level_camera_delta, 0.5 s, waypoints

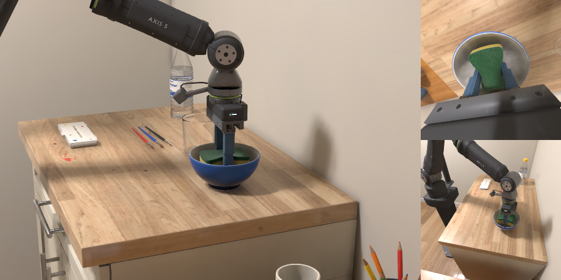R 32 496 1381, 0 100 0, -28 0 96, 44. Camera 559, 0 32 95, 100 -1 0

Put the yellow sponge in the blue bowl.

R500515500500500500531
